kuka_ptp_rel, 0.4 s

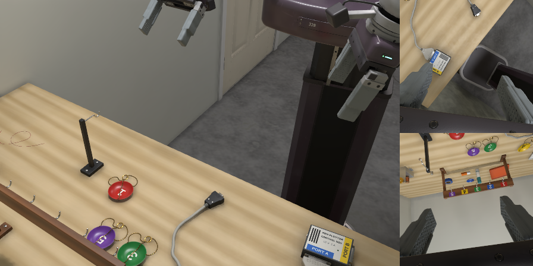R joints 85 -1 51 130 -75 -52 0, 248 -393 340, 77 -13 -62, 18 98 2, 94. L joints -24 12 22 117 35 26 102, 347 -2 349, 1 -28 -96, -95 -31 8, 94. Torso joints 894. Base. Camera 976 0 729, -72 -30 -63, -39 92 1

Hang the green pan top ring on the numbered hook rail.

R: PTP_REL {A1 -1.14, A2 -0.04, A3 0.08, A4 -0.18, A5 1.00, A6 0.22, A7 0.21}
L: PTP_REL {A1 0.22, A2 0.68, A3 -0.28, A4 -0.66, A5 -0.48, A6 0.44, A7 0.33}
SET_base({forward 12.3, left 0.0, turn_left 0.00})
